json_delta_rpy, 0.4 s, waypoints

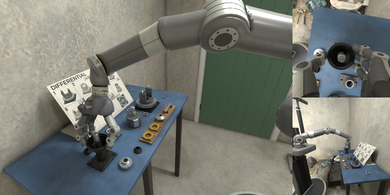R 570 565 105, -20 33 -92, 86 51 -1, 80, tips 0 -53 176, 30 41 178, 0 50 178, -30 37 178. Base. Camera 82 676 520, 71 -52 -47, -61 -79 -7

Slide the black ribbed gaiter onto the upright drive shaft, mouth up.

{"arm": {"position": {"x": 0.0, "y": 0.5, "z": -0.3}, "grip": 0.58, "thumb": {"thumb_x": 0.0, "thumb_y": -5.1, "thumb_z": 0.0}, "index": {"index_x": 0.0, "index_y": 4.6, "index_z": 0.2}, "middle": {"middle_x": 0.0, "middle_y": 4.9, "middle_z": 0.1}, "ring": {"ring_x": 0.0, "ring_y": 5.1, "ring_z": 0.0}}, "base": {"forward": 0.1, "left": 0.0, "turn_left": 0.0}}
